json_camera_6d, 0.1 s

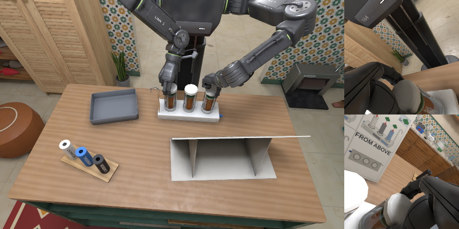R -7 -112 839, -2 59 81, -39 74 -55, 50, tips 13 8 105, 20 71 105, 5 71 105, -8 34 54, -18 33 49. L 168 -102 834, -1 59 80, 46 72 -52, 50, tips 12 -6 105, 20 -69 105, 5 -69 105, -8 -33 54, -18 -32 49. Base. Camera 775, 2 -59 -80
{"right": {"position": [-0.007, -0.112, 0.839], "rotation": [0.920, 0.325, -0.217, -0.391, 0.740, -0.547], "gripper": 0.050, "thumb": [0.013, 0.008, 0.105], "index": [0.020, 0.071, 0.105], "middle": [0.005, 0.071, 0.105], "ring": [-0.008, 0.034, 0.054], "little": [-0.018, 0.033, 0.049]}, "left": {"position": [0.168, -0.102, 0.834], "rotation": [0.886, -0.367, 0.284, 0.463, 0.717, -0.521], "gripper": 0.050, "thumb": [0.012, -0.006, 0.105], "index": [0.020, -0.069, 0.105], "middle": [0.005, -0.069, 0.105], "ring": [-0.008, -0.033, 0.054], "little": [-0.018, -0.032, 0.049]}, "base": [0.000, 0.000, 0.000]}

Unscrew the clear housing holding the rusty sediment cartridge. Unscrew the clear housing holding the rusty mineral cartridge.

{"right": {"position": [-0.006, -0.113, 0.839], "rotation": [0.991, -0.101, 0.094, 0.136, 0.803, -0.581], "gripper": 0.035, "thumb": [0.015, 0.039, 0.098], "index": [0.019, 0.056, 0.104], "middle": [0.005, 0.055, 0.101], "ring": [-0.008, 0.034, 0.052], "little": [-0.017, 0.033, 0.047]}, "left": {"position": [0.168, -0.103, 0.834], "rotation": [0.523, -0.683, 0.510, 0.852, 0.429, -0.300], "gripper": 0.035, "thumb": [0.015, -0.039, 0.098], "index": [0.019, -0.053, 0.103], "middle": [0.005, -0.054, 0.101], "ring": [-0.008, -0.033, 0.052], "little": [-0.017, -0.033, 0.048]}, "base": [0.000, 0.000, 0.000]}
